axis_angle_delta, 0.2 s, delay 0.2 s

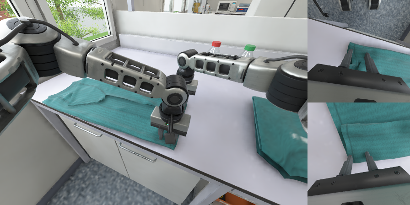R 566 -73 17, 0 0 -100, 27 96 0, 38. L 366 -18 17, 0 0 -100, 27 96 0, 37. Base. Head 6 41. Camera 123 8 397, 75 7 -66, 10 -100 0

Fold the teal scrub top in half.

right position: 0.0 0.0 -0.4; rotation: 1.00 -0.06 0.02 0.4; gripper: 3.0
left position: 0.0 0.0 -0.5; rotation: -0.69 -0.70 0.21 0.1; gripper: 3.0
base: 0.0 0.0 0.0
